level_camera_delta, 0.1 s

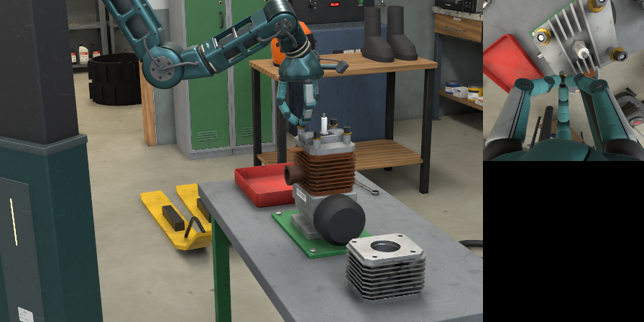R 123 404 1599, 0 100 -1, -68 0 -74, 8, tips 0 -13 151, 10 6 151, -11 6 151. Base. Camera 664, -1 30 95, 100 3 0

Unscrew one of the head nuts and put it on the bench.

R500500500501445501492t500502499i497498498m503498498 B500500500
